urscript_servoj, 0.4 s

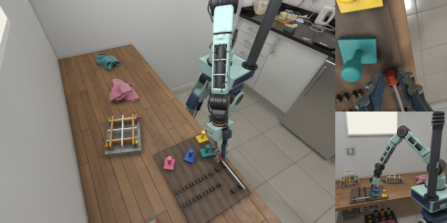R joints -25 44 18 109 9 14 -53, 405 390 45, 5 34 -94, -99 15 1, 27. Torso joints 402. Camera 855 566 765, -42 -55 -72, -80 60 2
servoj([-0.4376, 0.7694, 0.3061, 1.8981, 0.1518, 0.2515, -0.9228])
rq_move(204)
set_torso([0.402])

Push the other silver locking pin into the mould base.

servoj([-0.4382, 0.7847, 0.3055, 1.8958, 0.1490, 0.2383, -0.9246])
